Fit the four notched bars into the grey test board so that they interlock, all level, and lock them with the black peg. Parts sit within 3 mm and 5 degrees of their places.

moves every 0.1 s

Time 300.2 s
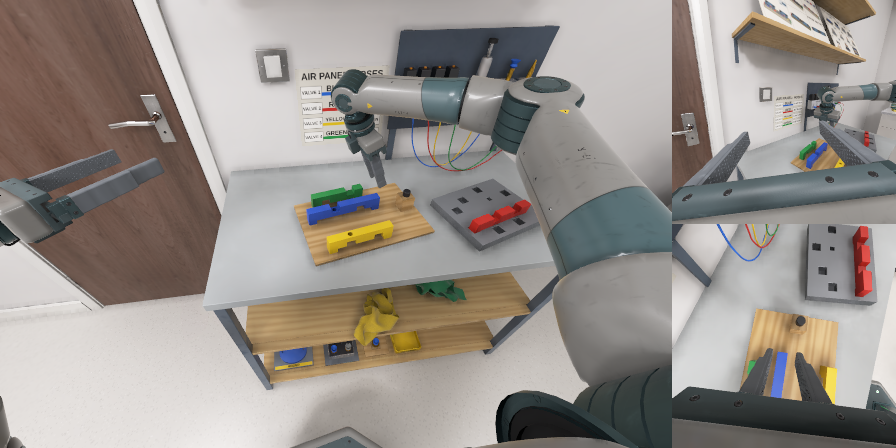C545 R527617411534593511535499406041e578546356 L416561349550507586586482452128e375630249

R435500513504501493500
R439504512503501494500
R447509510503501495500
R459515507
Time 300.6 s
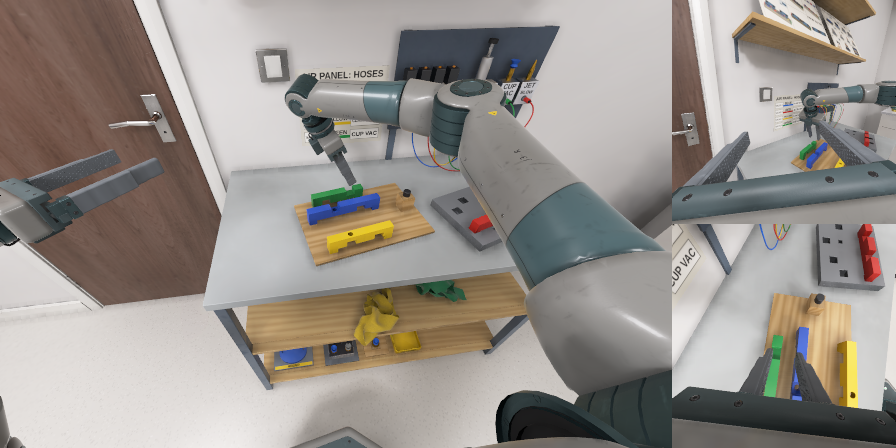C545 R508619415541590513533499406041e553547358 L417561349550507586586482452128e375629249

R473517505
R486515503
R494511501
R498507500
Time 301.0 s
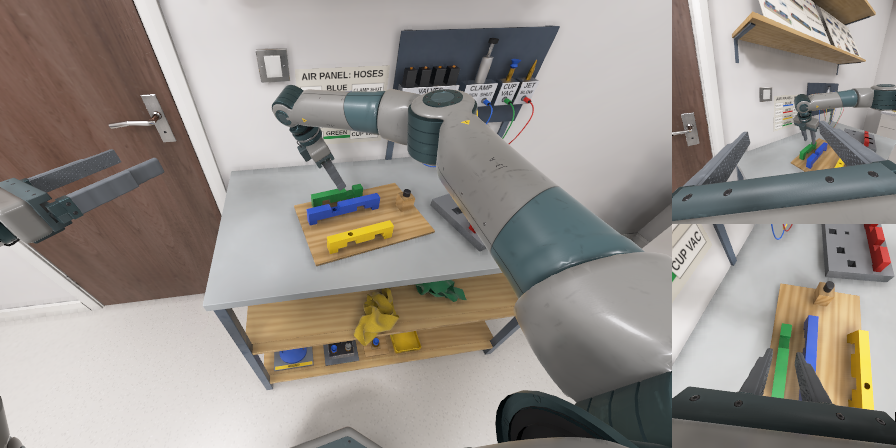C545 R502624416542590514533499406041e543551357 L417561349550507586586482452128e375630249

R500504499
hold
R501501499
hold
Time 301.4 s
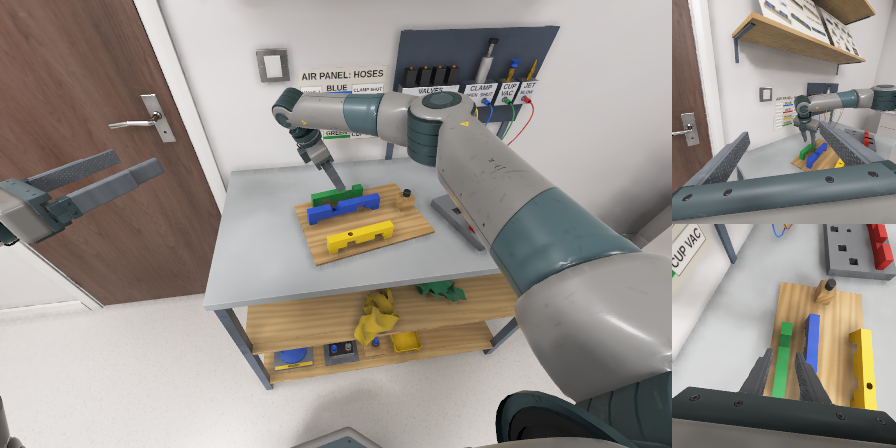C545 R502625416541590514533500406041e543552357 L417561349550507586586482452128e375630249

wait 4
R502499499
R503499499
hold
hold
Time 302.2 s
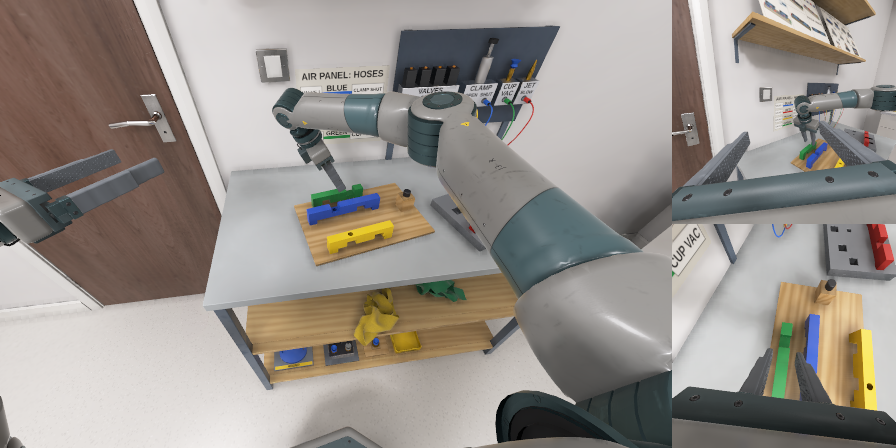C545 R502625416541590514534500406041e544552357 L417561349550507586586482452128e375630249

hold
hold
R502507500
R503515500
R503523500
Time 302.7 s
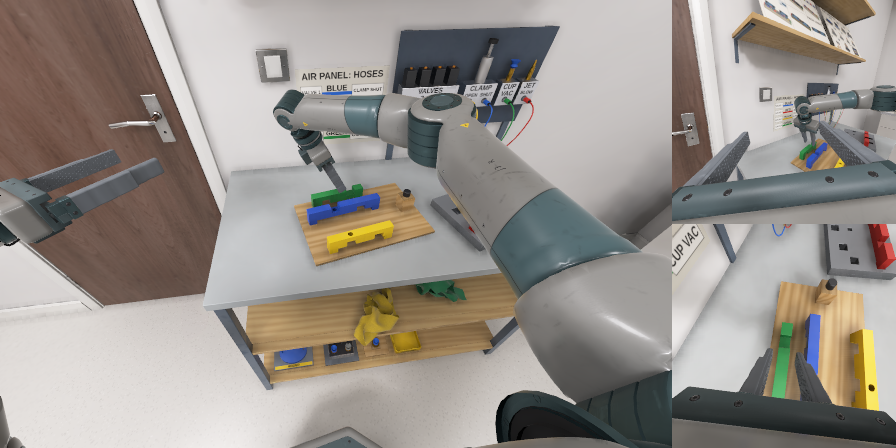C545 R503627417541590514533500406041e544553357 L417561349550507586586482452128e375630249

R502525499
R501524499
R501520499501500500500
R501513499
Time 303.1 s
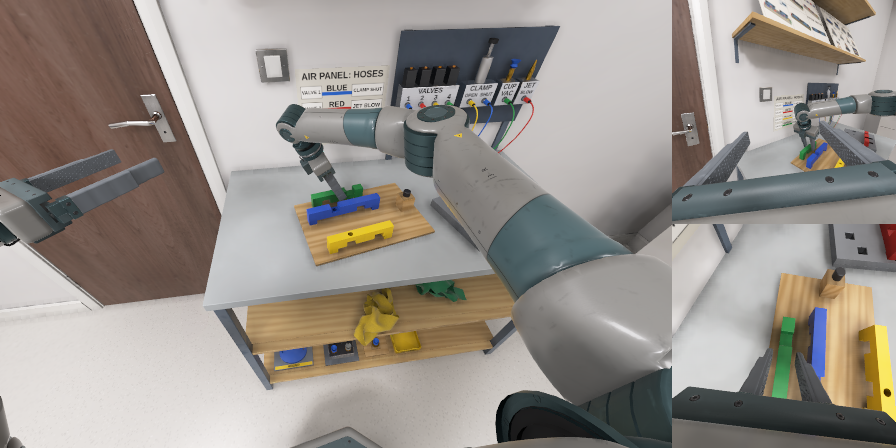C545 R503635417542590514533500406041e543558357 L417561349550507586586482452128e375630249

R501506499
hold
hold
hold
R501499499500500500460
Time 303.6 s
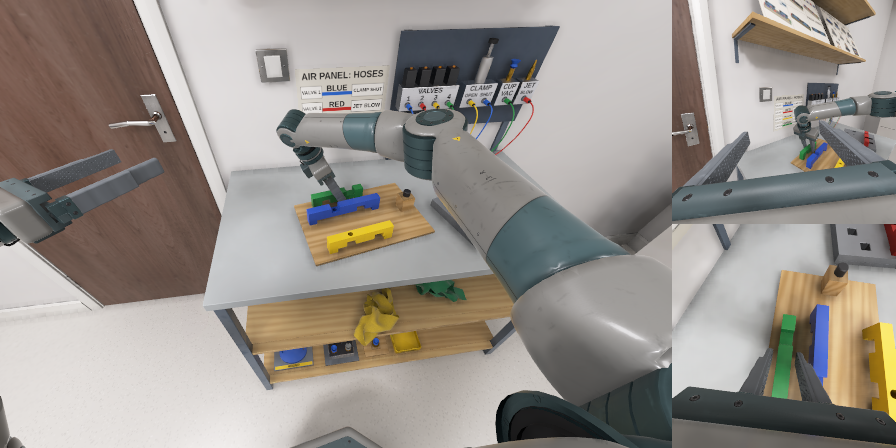C545 R503637417542590515533500406041e543559357 L417561349550507586586482452128e375630249

hold
hold
hold
R501492499
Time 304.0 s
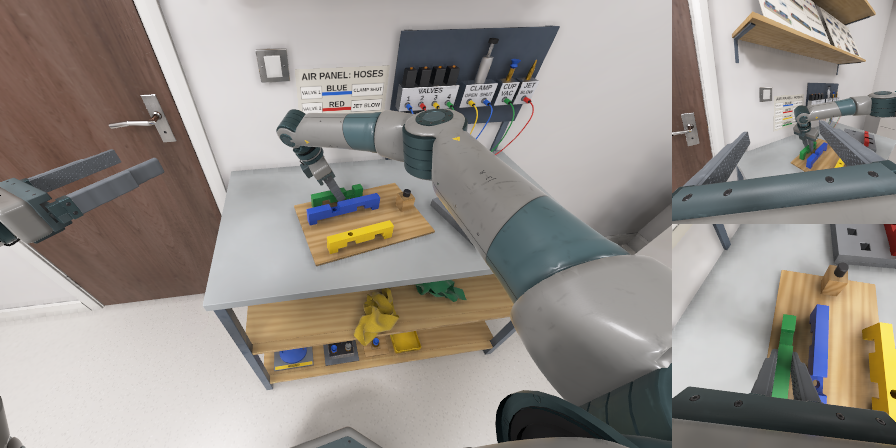C545 R503637417542590515533500406023e543559357 L416561349550507586586482452128e375630249

R501480499
R501467499
R501459499
R501463498
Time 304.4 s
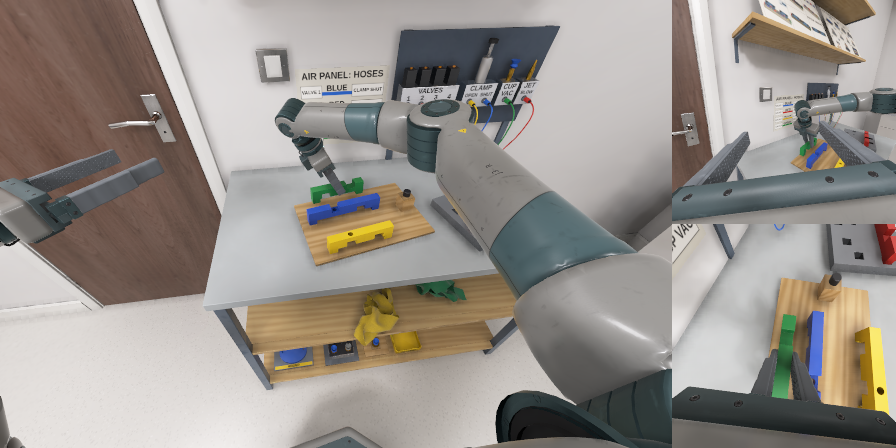C545 R503629416542590515534500406023e544554357 L417561349550507586586482452128e375630249

R501475499
hold
hold
hold
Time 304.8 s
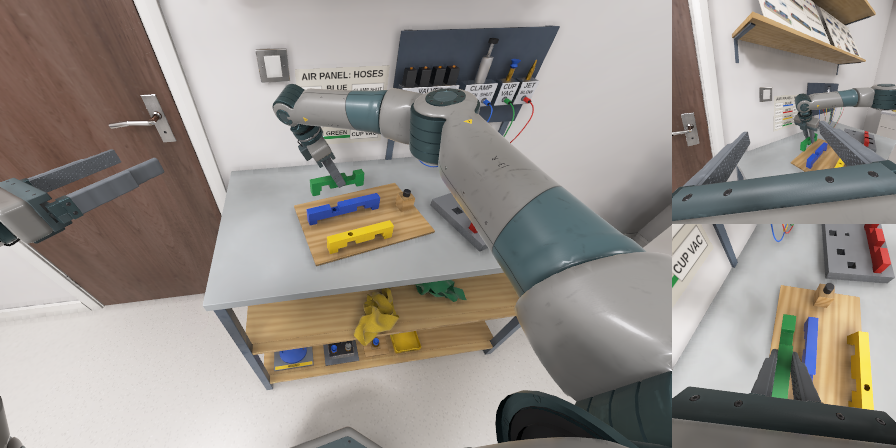C545 R503623417542590515533500406023e544551357 L416561349550507586586482452128e375630249

hold
R510489497500498500500
R520480496500496500500
R534479495500490501500
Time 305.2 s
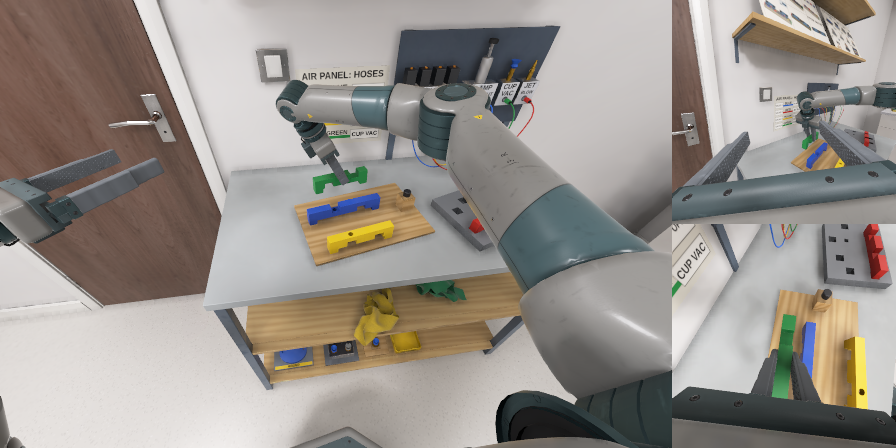C545 R506619416541590516536500407023e548549358 L417561349550507586586482452128e376630249

R544485493500484501500
R550493492499479500500
R550497491499477500500
R549499492499476500500e566494490
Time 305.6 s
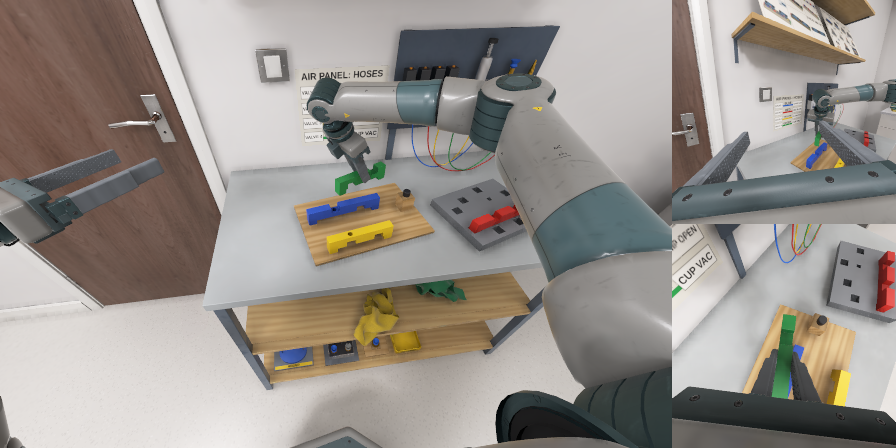C545 R521617414536590526557501418023e569545357 L416561349550507586586482451128e375630249

R548499492499476500500e566494486
R549499492500476500500e564494483
R548499491500476500500
R548499491500476500500
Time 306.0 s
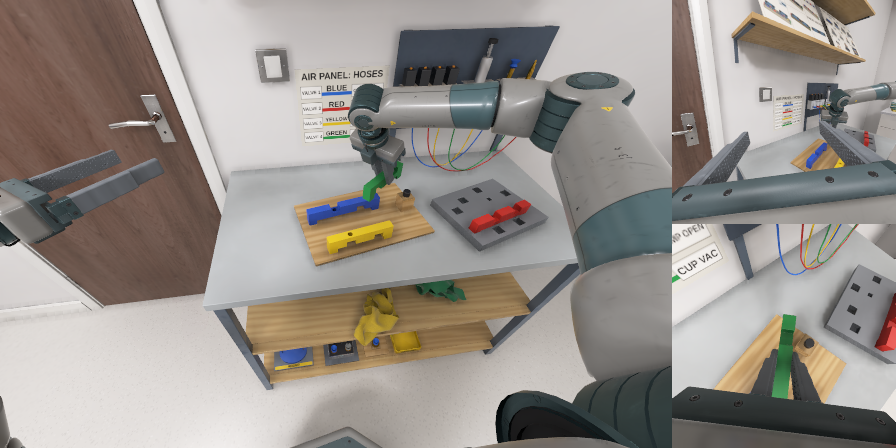C545 R535617412529590534575501434023e591543352 L416561349550507586586482451128e375630249

R547499491499476500500
R548499491499476500500
R547499491500476500500
R547498491500476500500
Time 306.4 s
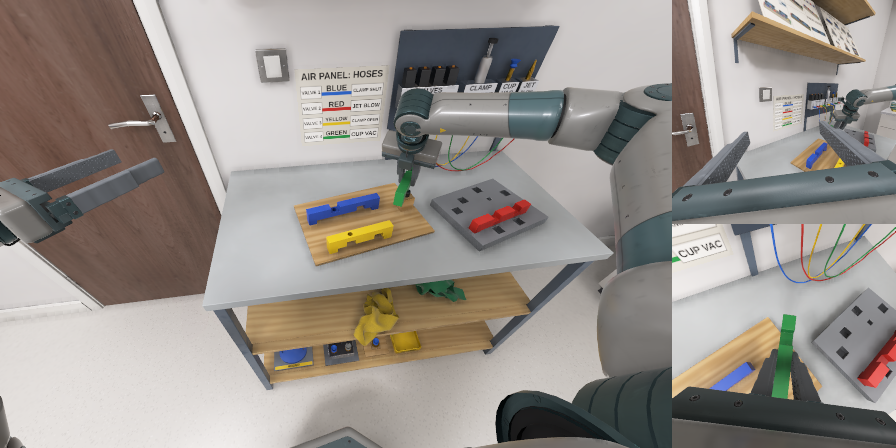C545 R553617409517590540592500460023e612544342 L416561349550507586586482452128e375630249

R547498491500476500500
R547498491500476500500
R546499491500476500500e548505457
R546499490500476500500e544504456
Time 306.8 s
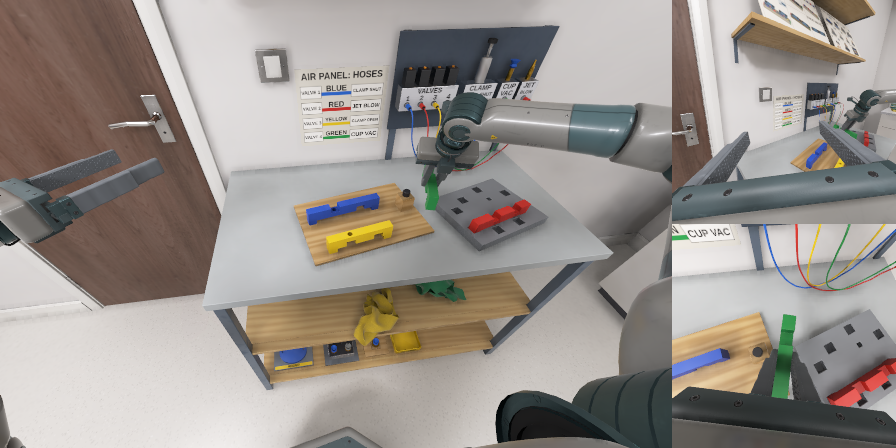C545 R568617407506590543599500487023e630546328 L416561349550507586586482452128e375630249

R546499490500476500500
R547499489500476500500
R547498490500476500500
R547498489500476500500
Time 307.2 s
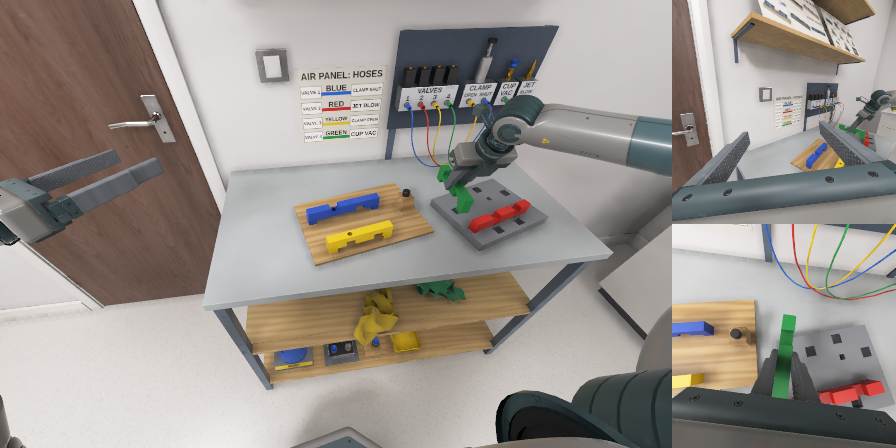C545 R583617404494590543599500514023e643548313 L416561349550507586586482452128e375630249

R547498489501476500500
R548500489501478500500
R547502489501481500500
R541507491500487500500
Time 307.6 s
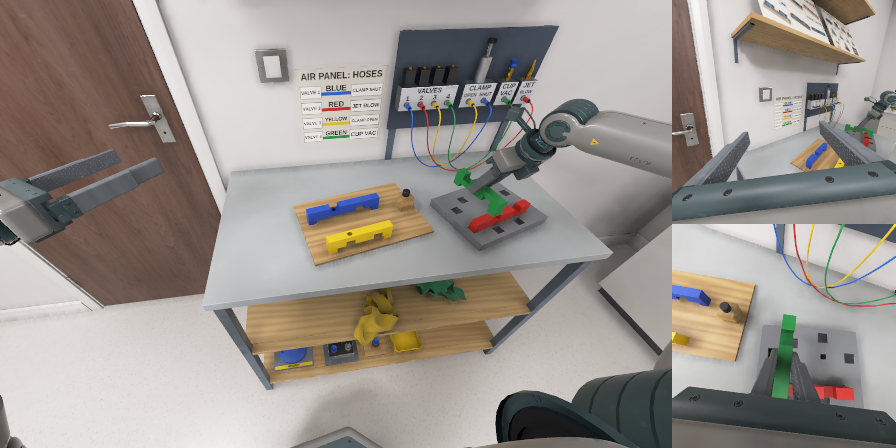C545 R599617401483590541593501538023e651551300 L416561349550507586586482452128e374630249

R532511492
R519512495500497499500
R509511497
R503507498
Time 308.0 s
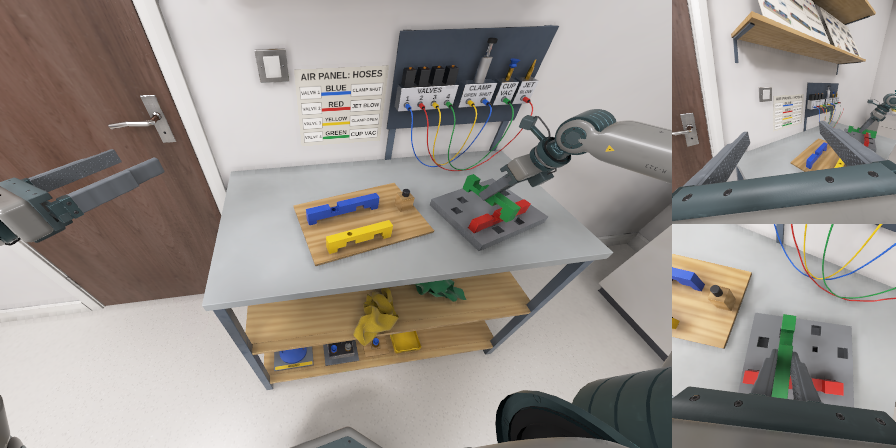C545 R605621400482590540591500542023e653552295 L416561349550507586586482452128e374630249

R500504498
R500502499
hold
hold
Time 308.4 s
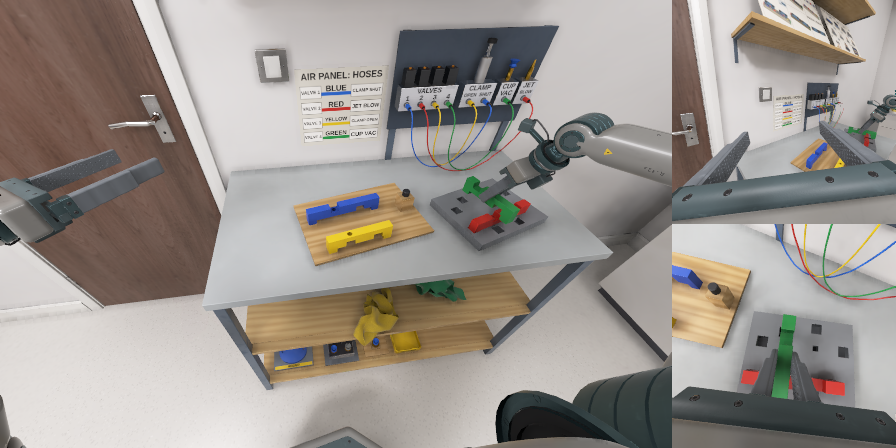C545 R606623400482590540591500542023e653552295 L416561349550507586586482452128e374630249

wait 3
R499498498
R498498498
hold
R498498499
hold
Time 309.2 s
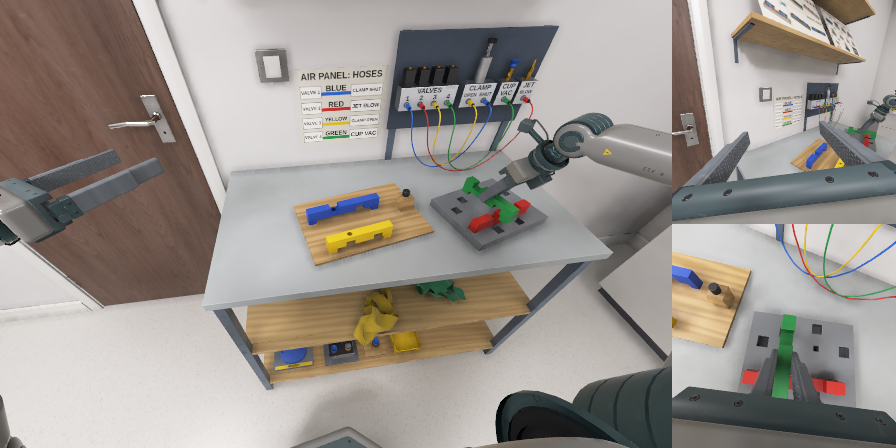C545 R606623399482590540591500542023e653552295 L416561349550507586586482452128e375630249

hold
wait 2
R499500499500499501500
R498502499
R498504500
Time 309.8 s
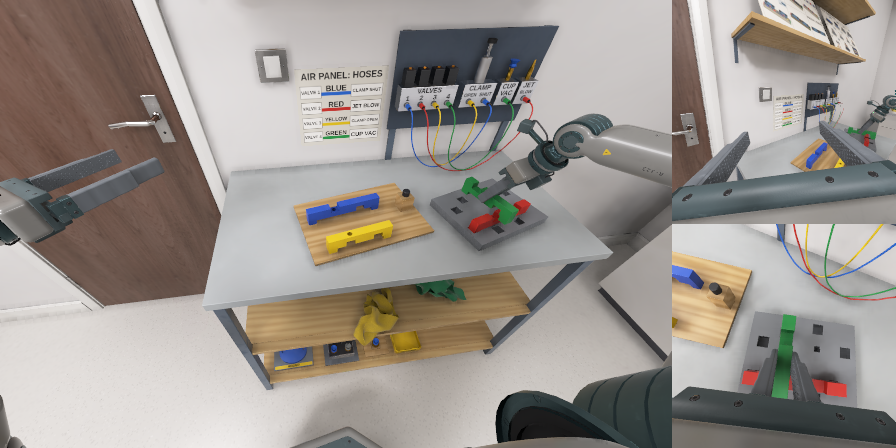C545 R605624400481590540591501542023e653552296 L416561349550507586586482452128e375630249

R498505500
R498506499501500500500
R499506499
R499506498
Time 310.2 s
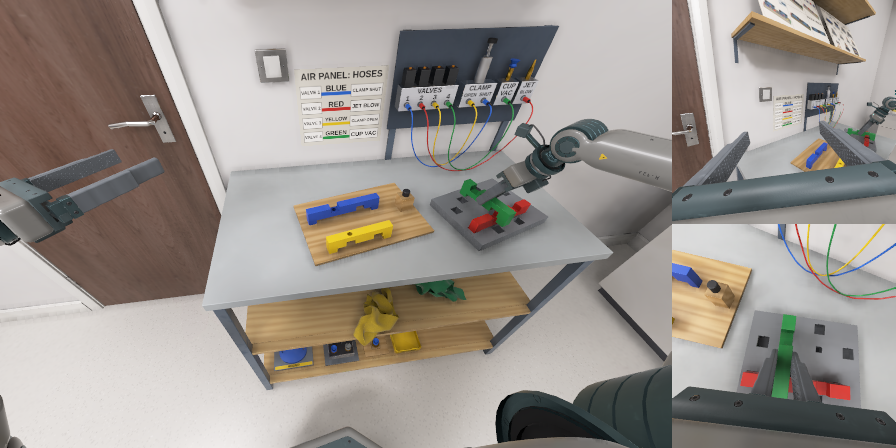C545 R605626400481590540591501542023e653552296 L416561349550507586586482452128e375630249

R500506498
R500506499
R499506499
R499506499
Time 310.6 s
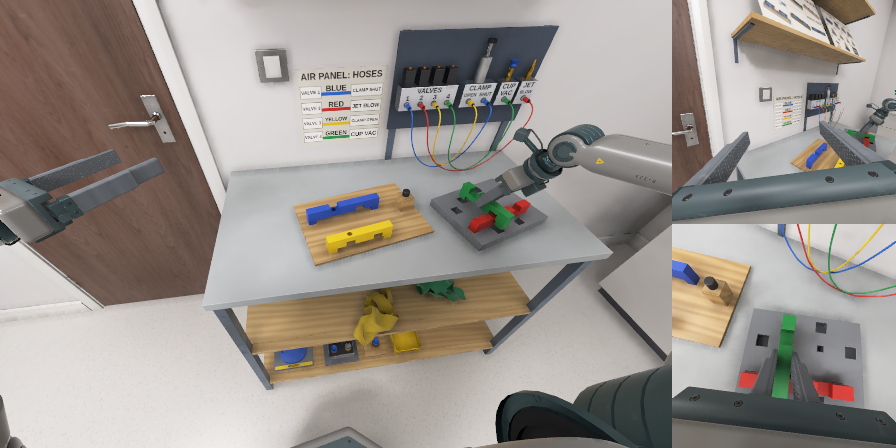C545 R605629400481590540591501542023e653553296 L416561349550507586586482452128e375630249

R499506499
R499505499
R500505499
R500506498
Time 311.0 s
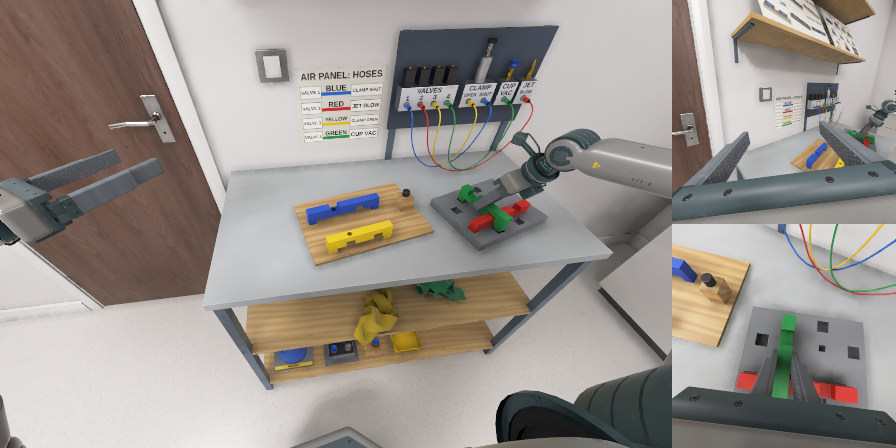C545 R605631400481590540591501542023e653553297 L416561349550507586586482452128e375630249

R500506498
R499506499
R499505499
R499506499
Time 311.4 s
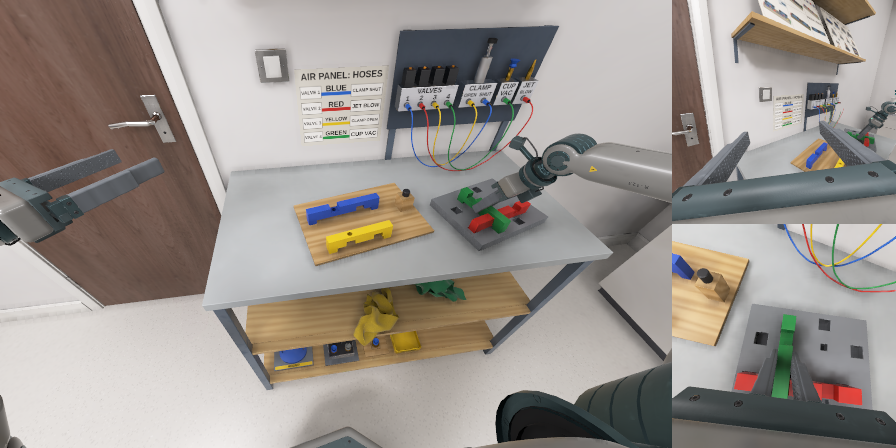C545 R605634400481590540591501542023e653553297 L416561349550507586586482452128e375630249

R499506499
hold
R500502498
hold
hold
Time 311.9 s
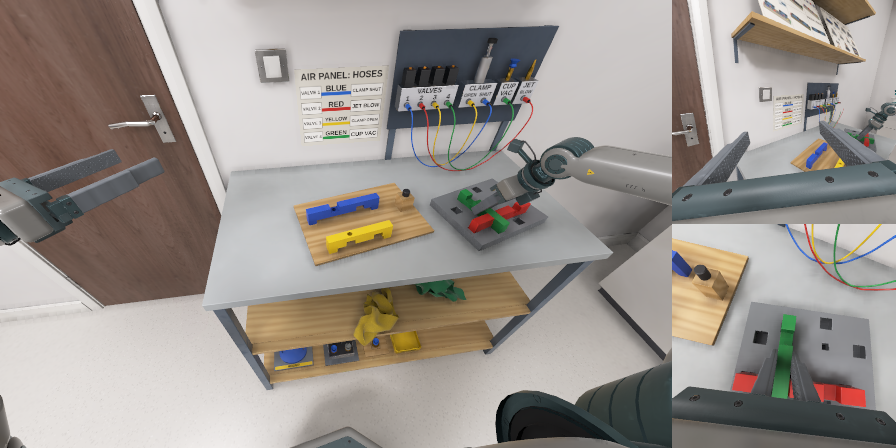C545 R605635400481590540591500542023e652554297 L416561349550507586586482452128e375630249

R499500499500500500515
hold
R499499499
hold
R500495499
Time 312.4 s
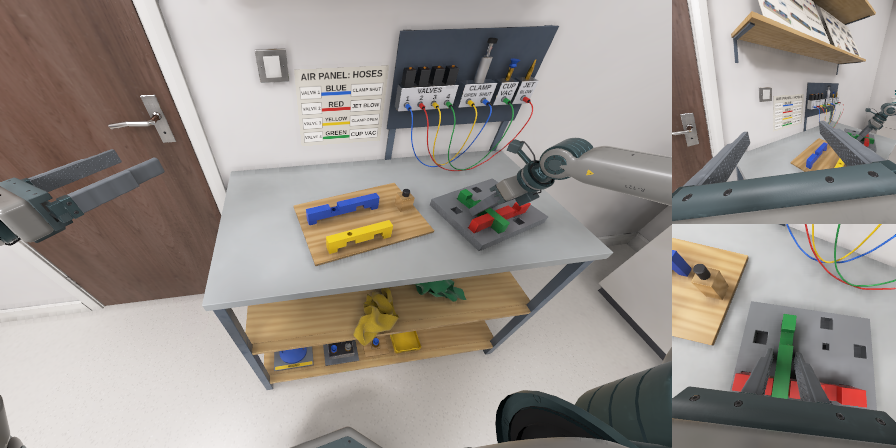C545 R605636400481590540591501542038e652554298 L416561349550507586586482452128e375630249

R499484499
R498471499
R492457499499502502500
R484452499498504504500
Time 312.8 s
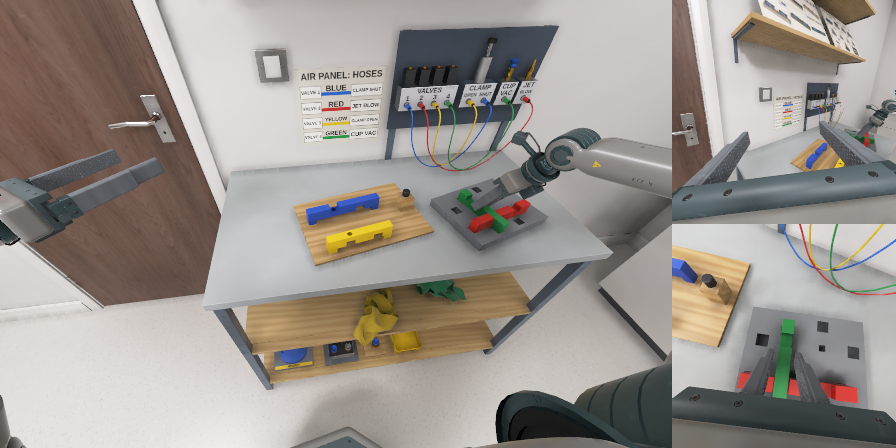C545 R605630400481590540591501542038e653553296 L416561349550507586586482452128e374630249

R472457500496508508500
R463469501493512511500e492491517
R458482501491515514500e489491522 Le501498498
R456490500490517514500
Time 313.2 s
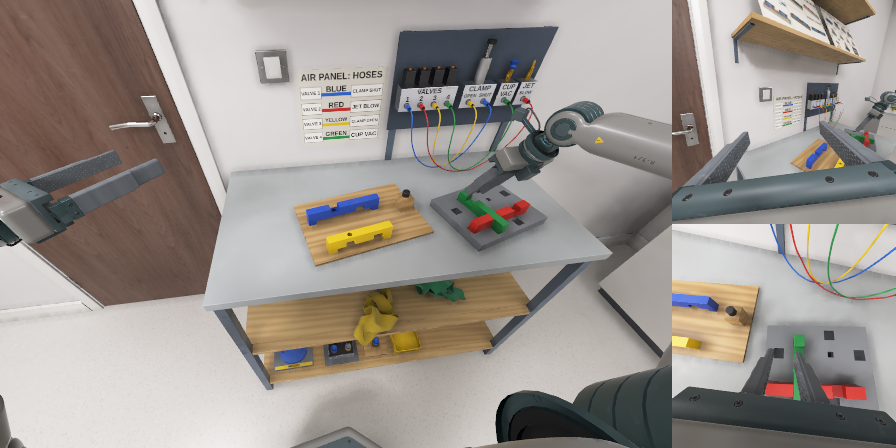C545 R594618400475590537594514530038e651551300 L416562349550507586586482452128e375630249

R456495500489518514500
R455496500488517513500
R455498500487517513500
R455499500487517512500
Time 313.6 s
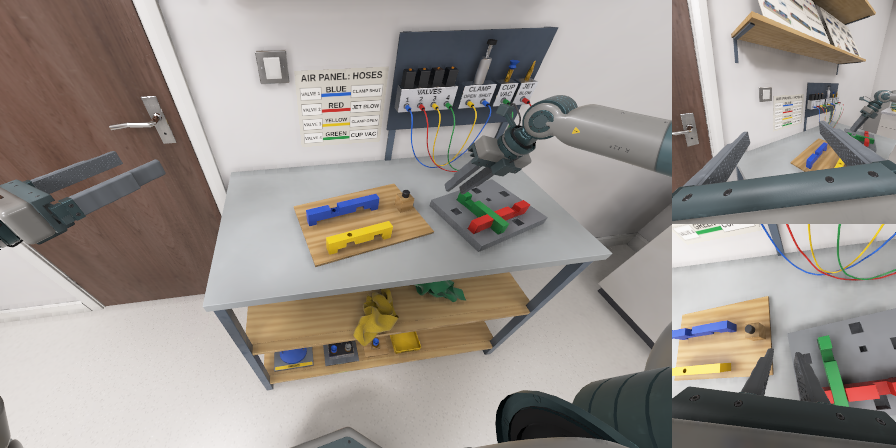C545 R580617401468590531595531508038e647550308 L416562349550507586586482452128e375630248

R456499499487517511500e481495527
R456498499486517511500e480492527
R456497500486517510500e478493529
R456498500485517509500
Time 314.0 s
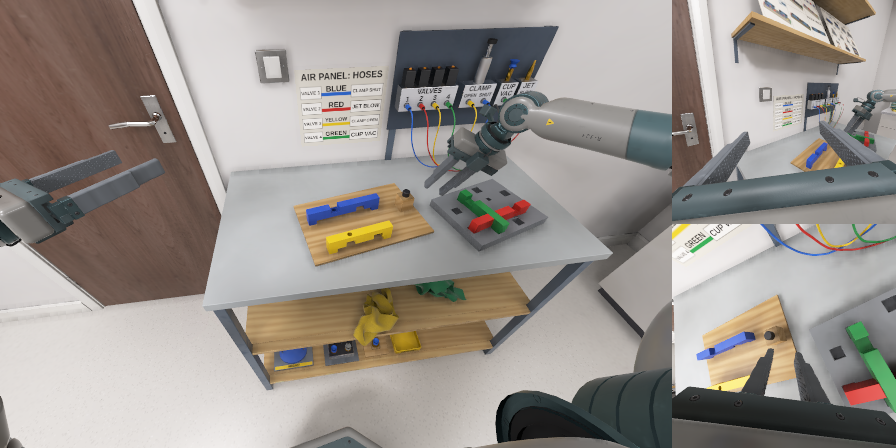C545 R565616401462590523589542484038e641547316 L416562349550507586586482452128e375630249

R456499499484517508500
R457499499484518507500
R456498499484518506500
R457498500484517505503
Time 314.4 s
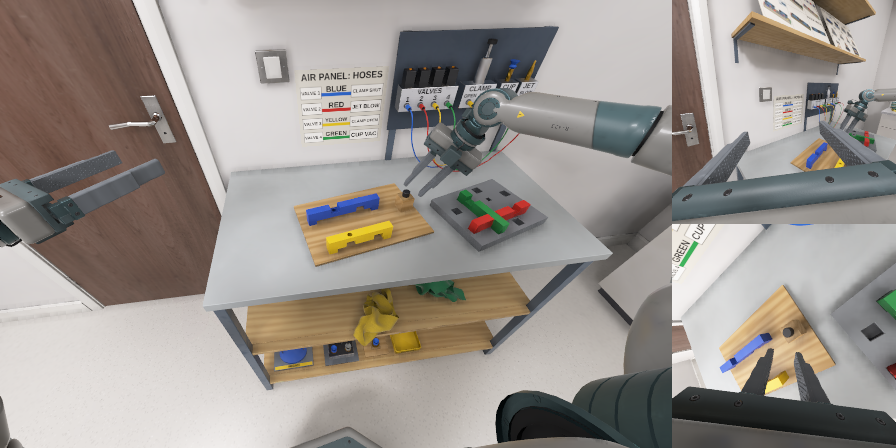C545 R551617401458590515580544459038e633547325 L416562349550507586586482452128e375630249

R457498499483517505500
R457499499483517504500e467495529
R457499499483517503500e466494528
R457499499483517502500e463492528
